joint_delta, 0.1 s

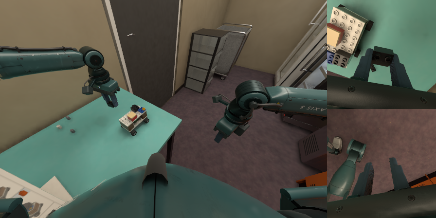R joints 95 67 -101 135 -93 85 33, 320 -242 113, 0 -1 -100, 56 -83 1, 30. L joints 107 41 -113 91 103 -79 21, 505 219 147, 0 0 -100, 42 91 0, 31. Torso joints 290. Base. Head -3 46. Camera 110 -4 499, 70 -4 -72, -5 -100 0

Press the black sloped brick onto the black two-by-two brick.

L487433514474511507466469 B500500500
